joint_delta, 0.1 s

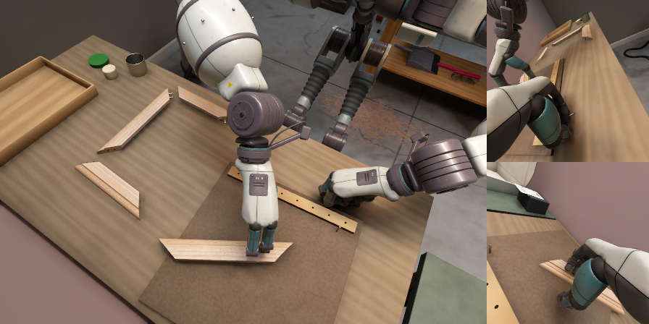R joints 148 20 -121 90 76 -35 53, 874 85 45, 10 5 -99, 86 51 11, 52, tips 22 21 153, 31 94 154, 5 94 154. L joints 142 62 -113 111 111 -45 -26, 688 211 -1, -1 0 -100, -41 91 0, 0, tips 24 -49 133, 28 -67 135, 9 -53 86. Torso joints 293. Base. Camera 1097 162 640, -49 -28 -83, -53 85 3

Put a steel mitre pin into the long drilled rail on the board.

R482483492474553485450501t500499500i500499501m501502503 L503501504500502495500500t502491496i502508495m500500496 T499 B500500500
